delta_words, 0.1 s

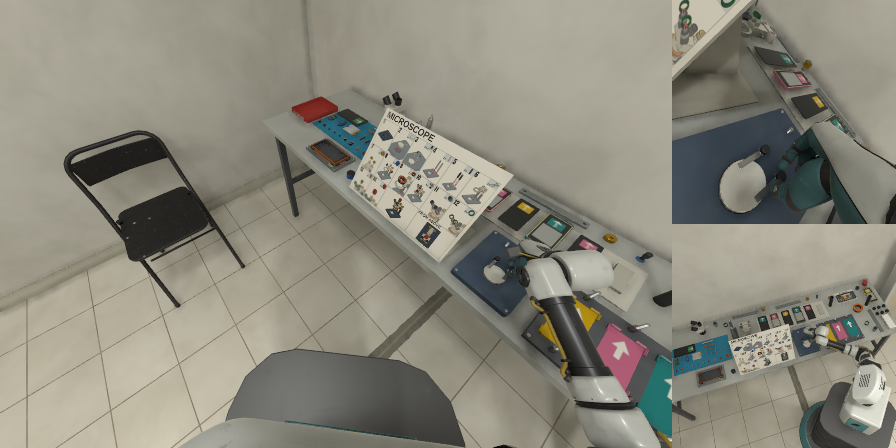R 486 617 325, 0 100 3, 38 -3 92, 7, tips 15 30 124, 15 60 126, 6 44 68, -10 41 60, -22 40 55. Base. Camera 658, -1 79 61, 100 1 0

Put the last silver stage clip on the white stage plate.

R right 0 open 1t500500500i500502500m500500501r500500501l500500501 B500500500
